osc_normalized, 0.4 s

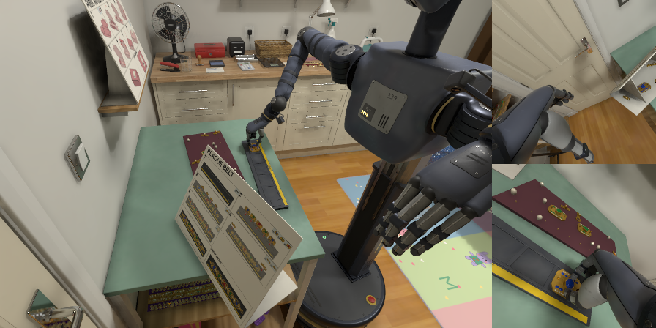R 300 -446 38, 0 -1 -100, 98 -18 0, 8, tips 15 30 124, 15 63 126, 7 44 65, -10 42 58, -21 42 52. L 401 345 426, 0 0 -100, -100 0 0, 96, tips 15 12 123, 21 -106 124, 4 -106 125, -13 -107 122, -28 -104 102. Base. Camera 729 474 718, -31 -72 -62, -93 37 3

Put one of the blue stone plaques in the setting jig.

[-0.003, 0.000, -0.043, 0.000, 0.000, 0.000, 1.00, 0.000, 0.000, 0.000, 0.000, 0.000, 0.000, 0.000, 0.000, 0.000, 0.000, 0.000, 0.000, 0.000, 0.000, 0.000, 0.000, 0.000, 0.000, 0.000, 0.000, 0.000, -1.00, 0.000, 0.000, 0.000, 0.000, 0.000, 0.000, 0.000, 0.000, 0.000, 0.000, 0.000, 0.000, 0.000, 0.000, 0.000, 0.000, 0.000, 0.000]
